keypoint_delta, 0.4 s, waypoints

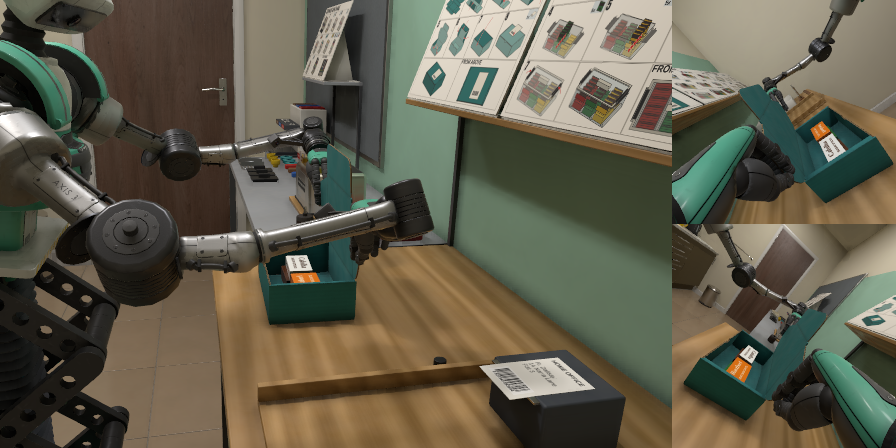R 46 306 881, -9 88 46, -18 -47 87, 0, tips 14 39 124, 21 48 125, 4 50 125, -13 51 122, -28 53 109. L -26 306 1248, 10 88 -46, -18 47 87, 0, tips 14 -43 124, 21 -53 126, 4 -50 124, -13 -51 122, -28 -53 109. Base. Camera 459, 1 28 96, 100 -3 0

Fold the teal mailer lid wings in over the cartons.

R475501505499500501499500501t501504499i500501500m500501500r500500500l500501500 L478501485499500499499500499t501493498i500504498m500504500r500505500l500504500 B500500500
